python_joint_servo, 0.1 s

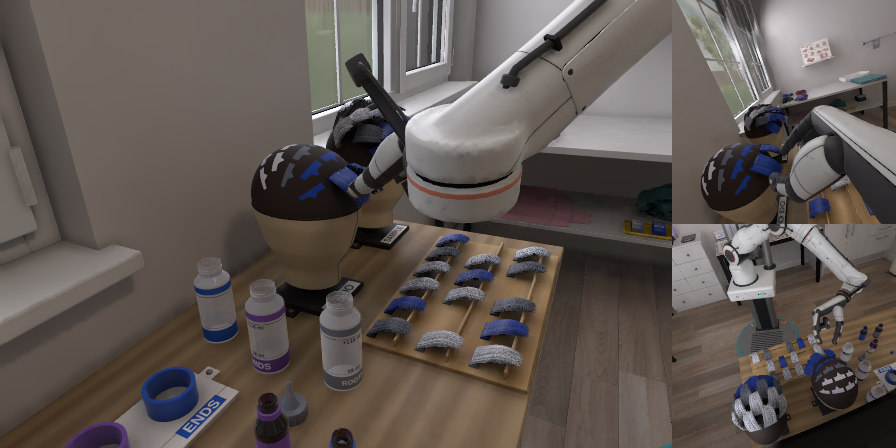R joints -59 56 72 -101 108 155, 631 417 250, 83 -10 -55, 2 -98 20, 22, tips 21 37 177, 21 97 178, 9 64 90, -14 61 80, -32 59 72. Torso joints 541. Base. Camera 222 884 449, 66 -64 -39, -71 -71 -4
arm.servo_j([-1.025, 0.978, 1.257, -1.769, 1.878, 2.700])
arm.gripper.move(0.022)
arm.move_thumb(0.021, 0.037, 0.177)
arm.move_index(0.021, 0.097, 0.178)
arm.move_middle(0.009, 0.064, 0.090)
arm.move_ring(-0.014, 0.061, 0.080)
arm.move_little(-0.032, 0.059, 0.072)
torso.move(0.541)
base.move(0.000, 0.000, 0.000)

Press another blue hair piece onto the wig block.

arm.servo_j([-1.050, 0.867, 1.353, -1.643, 1.844, 2.601])
arm.gripper.move(0.025)
arm.move_thumb(0.021, 0.033, 0.177)
arm.move_index(0.021, 0.099, 0.178)
arm.move_middle(0.009, 0.061, 0.100)
arm.move_ring(-0.014, 0.056, 0.086)
arm.move_little(-0.030, 0.057, 0.077)
